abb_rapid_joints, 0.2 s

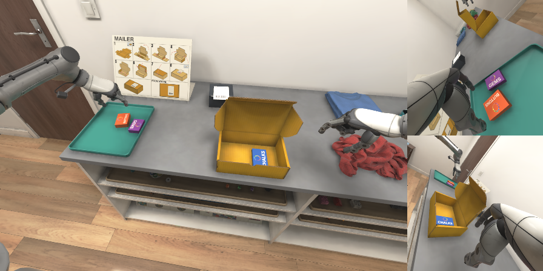R joints 27 90 -32 127 96 -30 -14, 564 -322 182, 23 20 -95, 58 76 29, 46, tips 12 8 134, 16 93 136, 7 47 80, -11 43 72. L joints 54 69 -48 70 113 -62 -79, 723 489 107, 29 8 -95, -26 97 0, 51, tips 11 -5 134, 16 -97 135, 7 -47 80, -11 -44 71. Torso joints 671. Base. Head 9 46. Camera 135 12 590, 69 10 -72, 15 -99 0
T_ROB_R: MoveAbsJ [27.1,90.3,-31.6,126.6,96.2,-30.1,-14.1], vmax, fine, tool0;
T_ROB_R: g_MoveTo 45.6;
T_ROB_R: Set_thumb [11.6,8.5,134.4];
T_ROB_R: Set_index [16.1,93.4,135.6];
T_ROB_R: Set_middle [6.9,47.2,80.2];
T_ROB_R: Set_ring [-10.7,43.5,71.6];
T_ROB_L: MoveAbsJ [53.7,69.2,-48.1,70.0,112.9,-61.7,-78.8], vmax, fine, tool0;
T_ROB_L: g_MoveTo 51.1;
T_ROB_L: Set_thumb [11.1,-4.9,133.9];
T_ROB_L: Set_index [16.2,-97.2,135.4];
T_ROB_L: Set_middle [6.9,-47.2,80.4];
T_ROB_L: Set_ring [-11.0,-43.6,71.2];
Set_torso [670.7];
Set_base [0.0,0.0,0.0];
Set_head [8.5,45.8];

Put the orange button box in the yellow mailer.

T_ROB_R: MoveAbsJ [27.2,90.3,-31.5,126.6,96.2,-30.3,-14.1], vmax, fine, tool0;
T_ROB_R: g_MoveTo 45.5;
T_ROB_R: Set_thumb [11.3,8.4,134.4];
T_ROB_R: Set_index [16.1,93.6,135.6];
T_ROB_R: Set_middle [6.2,47.3,80.7];
T_ROB_R: Set_ring [-10.6,43.5,71.6];
T_ROB_L: MoveAbsJ [53.1,67.9,-50.0,68.2,113.7,-59.8,-81.1], vmax, fine, tool0;
T_ROB_L: g_MoveTo 51.0;
T_ROB_L: Set_thumb [11.4,-5.4,133.9];
T_ROB_L: Set_index [16.2,-96.9,135.3];
T_ROB_L: Set_middle [6.9,-47.2,80.5];
T_ROB_L: Set_ring [-11.0,-43.6,71.3];
Set_torso [669.5];
Set_base [0.2,0.2,0.0];
